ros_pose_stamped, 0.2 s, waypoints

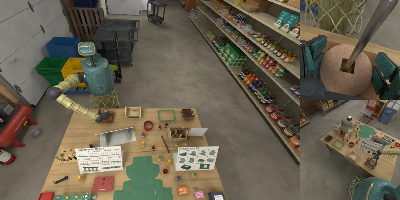R 478 5 123, -77 21 -60, 27 96 0, 89. Base. Camera 1571 180 1518, -61 25 -75, 31 95 6
pose: {position: {x: 0.4781, y: 0.0050, z: 0.1232}, orientation: {x: -0.122, y: -0.885, z: -0.059, w: 0.446}}
gripper: {position: 0.0894}
base: {forward: 0.0000, left: 0.0000, turn_left: 0.000}

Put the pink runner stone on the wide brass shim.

pose: {position: {x: 0.4792, y: 0.0037, z: 0.1230}, orientation: {x: -0.124, y: -0.886, z: -0.056, w: 0.442}}
gripper: {position: 0.1045}
base: {forward: 0.0002, left: 0.0000, turn_left: 0.001}
